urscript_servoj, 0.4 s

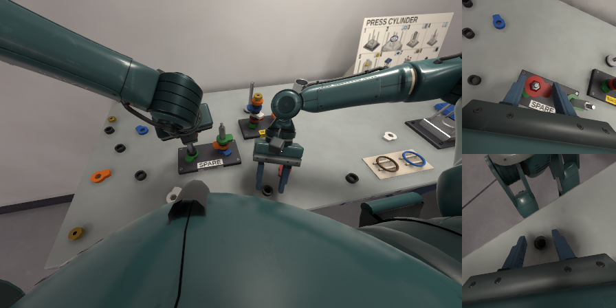R joints 100 51 -115 123 122 -74 81, 254 -151 44, -54 20 -82, 35 94 0, 49. L joints 125 13 -118 123 -104 72 122, 418 42 126, 57 9 -81, 17 -99 1, 49. Torso joints 357. Base. Head -11 53. Camera 101 -15 426, 59 -12 -80, -20 -98 0
servoj([1.7381, 0.8844, -2.0094, 2.1491, 2.1321, -1.2917, 1.4114]) # right
rq_move(142) # right
servoj([2.1847, 0.2213, -2.0627, 2.1551, -1.8185, 1.2504, 2.1213]) # left
rq_move(140) # left
set_torso([0.357])
set_base([0.000, 0.000, 0.0000])
set_head([-0.1991, 0.9316])

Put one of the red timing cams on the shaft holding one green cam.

servoj([1.6934, 0.8725, -2.0338, 2.1200, 2.0916, -1.2620, 1.3855]) # right
rq_move(141) # right
servoj([2.0741, 0.1546, -2.1636, 2.1458, -1.9757, 1.2186, 2.2477]) # left
rq_move(162) # left
set_base([0.000, 0.000, 0.0002])
set_head([-0.2005, 0.9293])
